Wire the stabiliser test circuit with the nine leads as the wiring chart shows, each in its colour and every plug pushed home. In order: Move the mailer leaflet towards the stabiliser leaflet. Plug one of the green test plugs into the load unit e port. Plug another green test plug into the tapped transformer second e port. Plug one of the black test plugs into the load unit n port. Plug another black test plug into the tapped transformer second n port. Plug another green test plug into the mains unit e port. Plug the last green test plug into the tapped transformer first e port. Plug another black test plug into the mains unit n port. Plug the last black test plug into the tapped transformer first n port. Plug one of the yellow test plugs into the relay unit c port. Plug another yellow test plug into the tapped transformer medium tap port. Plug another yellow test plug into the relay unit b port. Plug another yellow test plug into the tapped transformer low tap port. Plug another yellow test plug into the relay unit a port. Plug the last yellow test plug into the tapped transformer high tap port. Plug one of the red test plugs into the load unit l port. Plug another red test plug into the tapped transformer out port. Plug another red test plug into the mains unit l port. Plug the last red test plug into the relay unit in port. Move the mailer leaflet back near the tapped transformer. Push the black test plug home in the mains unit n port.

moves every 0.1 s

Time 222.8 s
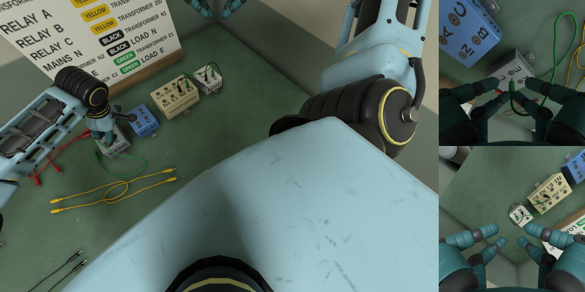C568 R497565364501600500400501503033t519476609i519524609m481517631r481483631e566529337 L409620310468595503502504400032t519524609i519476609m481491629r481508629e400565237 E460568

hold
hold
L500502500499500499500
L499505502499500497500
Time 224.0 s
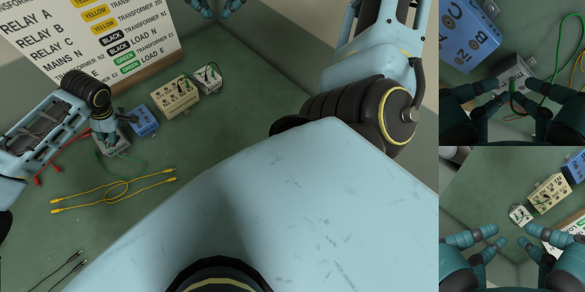C568 R497565364501600500400501503033t519476609i519524609m481517631r481483631e566529337 L409625311470595501502502400032t519524609i519476609m481491629r481508629e401567238 E460568

hold
hold
hold
L500505499
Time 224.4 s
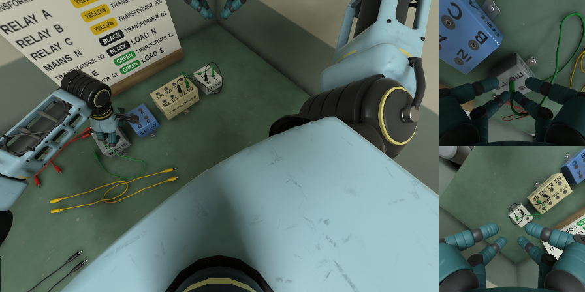C568 R497565364501600500400501503033t519476609i519524609m481517631r481483631e566529337 L409625311470595501502502400032t519524609i519476609m481491629r481508629e401567238 E460568

L500509499
L500512498
L500512499
L500513498
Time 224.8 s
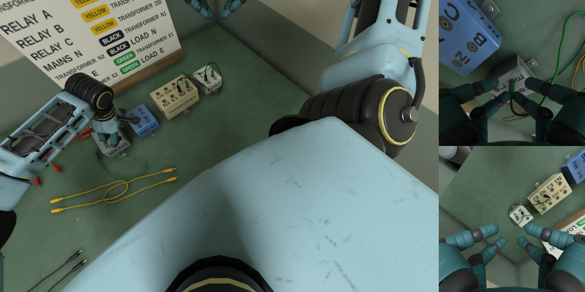C568 R497565364501600500400501503033t519476609i519524609m481517631r481483631e565529337 L409626312470595501502502400032t519524609i519476609m481491629r481508628e401568238 E460568

L499514499
L499515499
L498516500
L498517500
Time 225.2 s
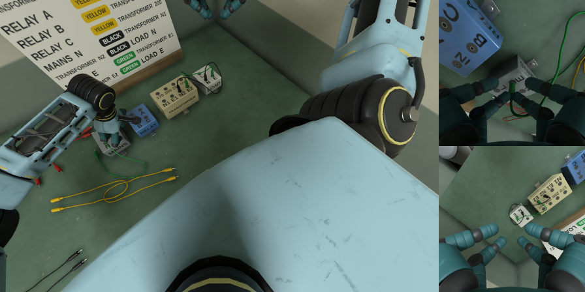C567 R496565365500600500400500504033t519476609i519524609m481517631r481483631e564529338 L409627313468595502502503400032t519524609i519476609m481491628r481508627e401568240 E460568

L497517499
hold
L497516497
hold
L497515497
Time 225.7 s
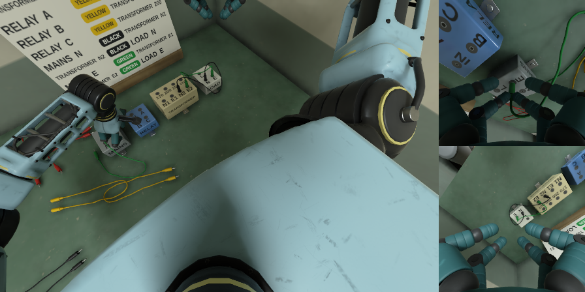C567 R496565365500600500400500503033t519476609i519524609m481517631r481483631e564529338 L408627313468595502502503400032t519524609i519476609m481491627r481508627e401568240 E460568

L498511497
L498508498
L498507498
hold
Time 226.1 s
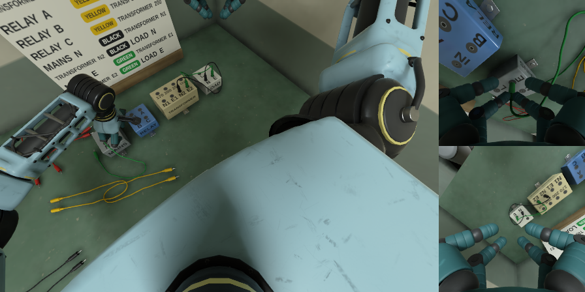C567 R496565364501600500400501503033t519476609i519524609m481517631r481483631e565529338 L409627312468595502502503400032t519524609i519476609m481491628r481508627e401568239 E460568

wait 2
L499509498
L499511498
L499513499
L498515499
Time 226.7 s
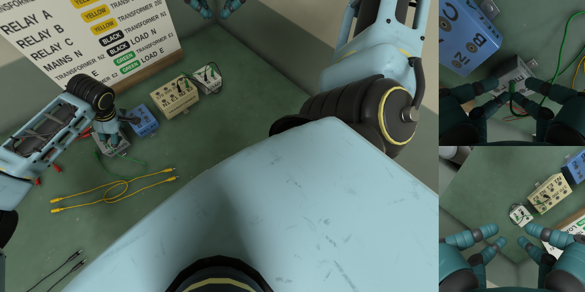C567 R497564364501600500400501503033t519476609i519524609m481517631r481483631e565529338 L409627312469595502502503400032t519524609i519476609m481491628r481508627e401568239 E460568

L497516499
L497517498
hold
L497516497
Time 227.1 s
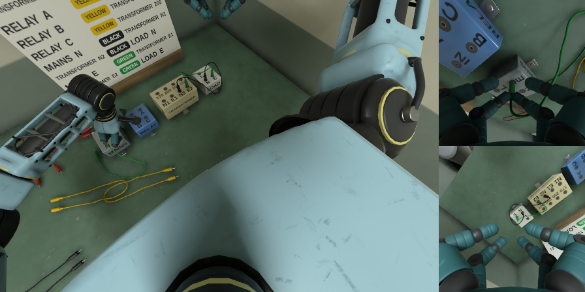C567 R496565365500600500400500504033t519476609i519524609m481517631r481483631e564529338 L408627313468595502502503400032t519524609i519476609m481491628r481508627e401568240 E460568

hold
L498516497
L499516497
L500514498
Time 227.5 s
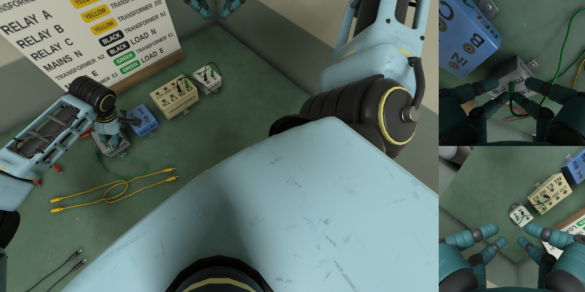C567 R496565364501600500400501503033t519476609i519524609m481517631r481483631e565529338 L408628312468595502502503400032t519524609i519476609m481491628r481508627e401569239 E460568

L501507498
L500503498e499497500
L500502498
hold
